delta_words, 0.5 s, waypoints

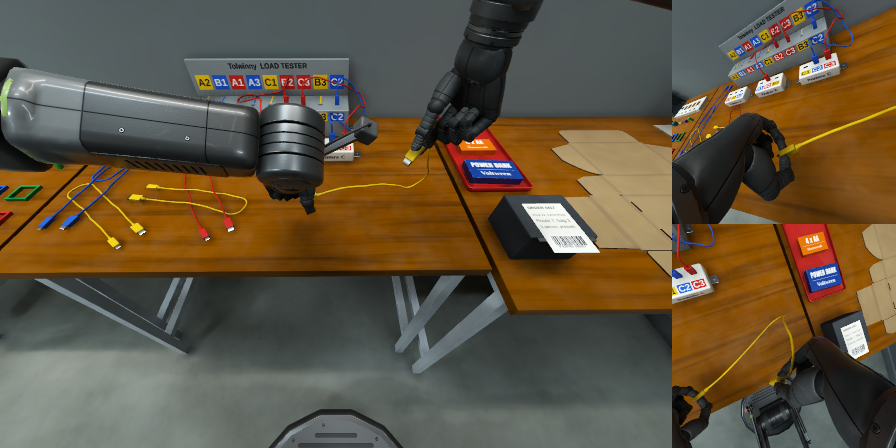R 132 214 340, -55 77 -32, 64 64 43, 0, tips 14 37 124, 16 55 126, 6 45 63, -10 42 56, -22 42 51. L -60 339 335, 10 99 6, 46 0 -89, 0, tips 18 -36 106, 20 -55 107, 7 -43 65, -10 -41 58, -22 -41 53. Base. Head 0 36. Camera 423, 0 76 64, 100 0 0

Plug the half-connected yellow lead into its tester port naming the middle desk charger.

R left 20 up 25 near 1 tipaway 12 ccw 15 tipright 11t502513496i502485494m500500500r500500500l501499501 L left 5 up 101 near 8 tipaway 10 cw 1 tipright 20t501491496i500509495m500499498r500497498l500499498 B500500500 E499500
